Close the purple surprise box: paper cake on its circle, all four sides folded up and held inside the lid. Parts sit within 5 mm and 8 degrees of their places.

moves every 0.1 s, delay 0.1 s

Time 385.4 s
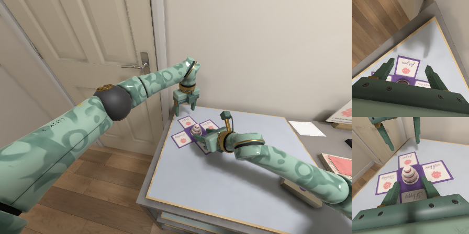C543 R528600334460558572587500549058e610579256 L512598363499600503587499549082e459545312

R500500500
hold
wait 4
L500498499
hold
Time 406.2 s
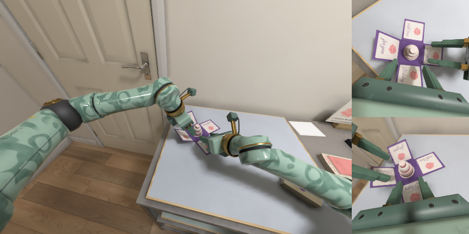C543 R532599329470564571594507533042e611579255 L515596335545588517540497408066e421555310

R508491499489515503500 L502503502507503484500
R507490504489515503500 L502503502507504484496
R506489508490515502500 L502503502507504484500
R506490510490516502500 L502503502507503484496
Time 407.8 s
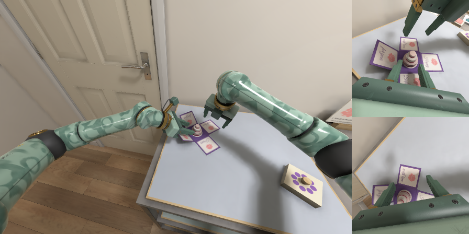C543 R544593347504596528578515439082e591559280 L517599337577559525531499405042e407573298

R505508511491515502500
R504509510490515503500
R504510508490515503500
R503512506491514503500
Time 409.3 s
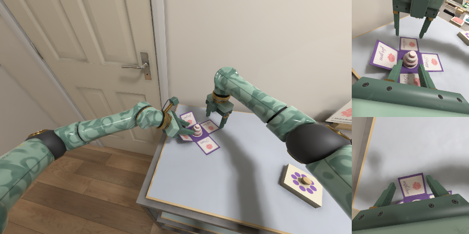C543 R547600353503600503549501413082e576554287 L517599337577559525531499405042e407573298

R499499498
hold
R500499499
hold
R500500500 L500501499
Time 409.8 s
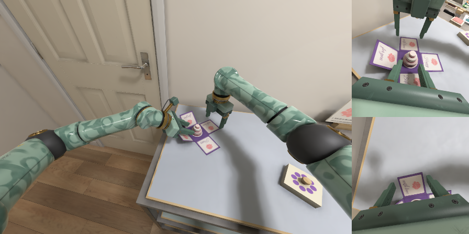C543 R546600353503600503549501413082e576555287 L517599337577559525531499405042e407573298

R500507499 L502508500500501501500
R499514498 L504514500499501502500
R499515499 L504515500499501502500
R499512499500500501500 L502511499
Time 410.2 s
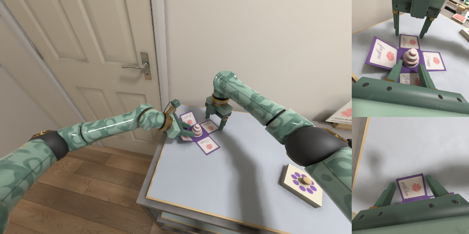C543 R546604353503600503549501413082e576556286 L518603337576560523530499405042e408574298

R499506499 L500505499
R500504499
R500504499500500500500
R500504499500500500496 L500500500
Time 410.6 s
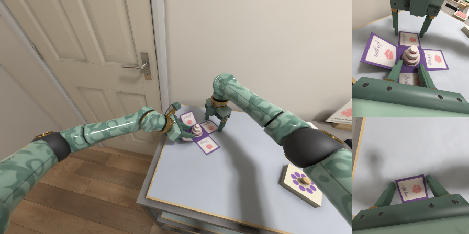C543 R546606353503600502549501413081e575557286 L518605337576561523530499405042e409576298

hold
R500504499500500500496
hold
R500504500500500500496
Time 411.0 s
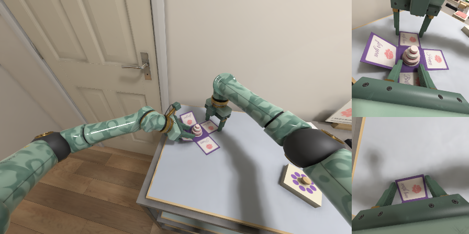C543 R546606353503600502550501413075e575557286 L518605337576561523530499405042e409576298

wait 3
R500504499500500500496
hold
hold
R500502499 L500502500
R500499499 L500504500
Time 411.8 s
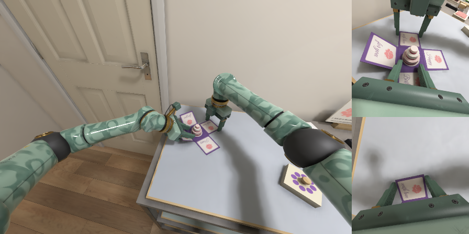C543 R546605353502600502550501413074e575557286 L518605337576561523530499405042e409576298

R500498500 L500504499499500500497
R500497500
R500495500
R500494499
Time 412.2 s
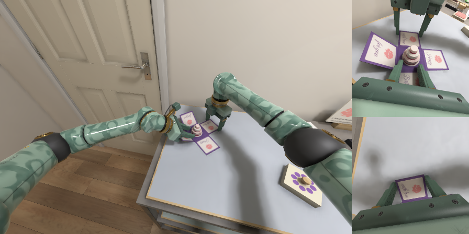C543 R546604353502600502550501413074e576557286 L518605337577560523530499405039e409576298

R499491499
R498490499
R496488498500500499500
R494486497501500498500
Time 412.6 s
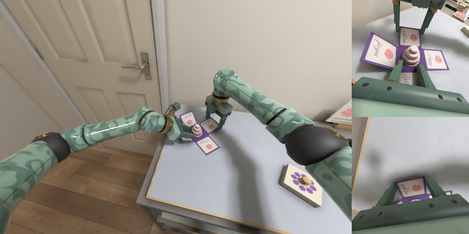C543 R545600352503600502549500413074e576555287 L518605337577560523530499405039e408576298

R491485495502500497500
R489486493503500496500
R487488492503500495500
R485490492502500496500
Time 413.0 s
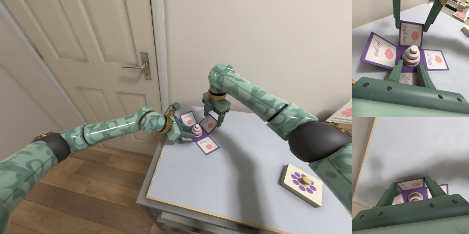C543 R541594350510599506550501413074e576552287 L518605337577560523530499405039e408576298

R483493491502500496500
R483496491503500496500
R486499493503500497500
R491501496501501498500
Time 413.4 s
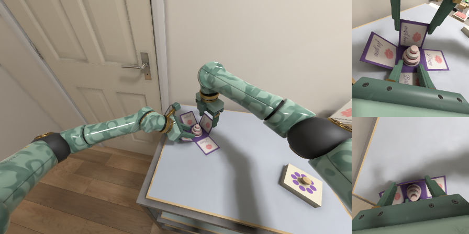C543 R535592346516598510550501413074e574550288 L518605337577560523530499405039e409576298

R496502498
R498502499500500500513
hold
hold
